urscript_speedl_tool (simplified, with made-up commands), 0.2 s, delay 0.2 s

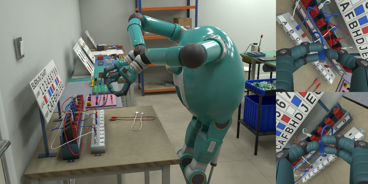R -189 355 1439, -82 56 -8, 32 58 75, 4, tips 0 -12 129, 12 8 130, -12 11 131. L -141 365 1247, -76 63 -19, -62 -60 51, 7, tips 0 14 130, 12 -7 132, -12 -13 131. Base. Camera 587, -1 29 96, 100 4 0

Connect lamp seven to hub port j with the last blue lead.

right: speedl(in_tool([-0.001, -0.054, 0.163, 0.30, 0.93, -1.30]), a=5)
right: rq_move(255)
right: set_thumb([0.000, 0.000, 0.000])
right: set_index([0.000, 0.000, 0.000])
right: set_middle([0.000, 0.000, 0.000])
left: speedl(in_tool([0.002, -0.024, 0.069, -0.37, 0.68, 1.20]), a=5)
left: rq_move(255)
left: set_thumb([0.000, 0.000, 0.000])
left: set_index([0.000, 0.000, 0.000])
left: set_middle([0.000, 0.000, 0.000])
set_base([0.000, 0.000, 0.00])
